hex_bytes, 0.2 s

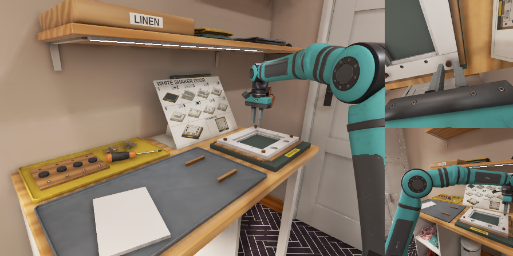R 306 281 1011, 0 100 0, -70 0 71, 20. Base. Camera 352, 0 30 95, 100 -1 0

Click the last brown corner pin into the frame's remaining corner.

800800800800800800FB8800800800
